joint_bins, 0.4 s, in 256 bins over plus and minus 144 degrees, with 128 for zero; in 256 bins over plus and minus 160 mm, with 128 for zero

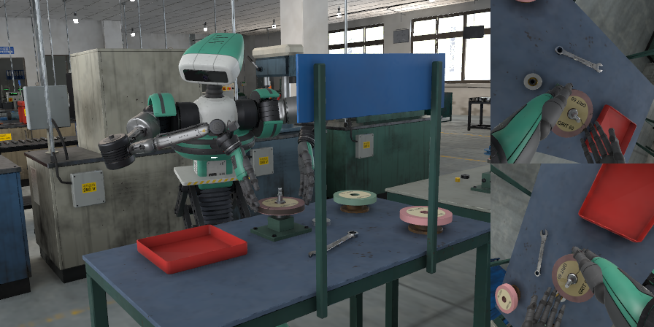R joints 79 39 -70 115 69 -68 156, 490 49 174, 14 92 -38, 35 -40 -85, 30, tips 55 104 75, 27 144 97, 5 153 102, -18 145 97, -39 121 88. L joints 114 69 -109 123 94 -47 137, 484 103 174, 16 -92 -37, -35 -40 85, 30, tips 56 -104 75, 27 -143 97, 4 -153 102, -18 -145 97, -40 -123 85. Torso joints 221. Base. Camera 1863 -479 475, -94 31 -17, 32 95 -4

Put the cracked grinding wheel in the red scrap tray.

128 124 127 126 126 127 130 80 128 128 128 128 128 128 128 128 128 128 128 128 128 128 128 128 125 128 128 126 129 132 78 128 128 128 128 128 128 128 128 128 128 128 128 128 128 128 128 128 128 128
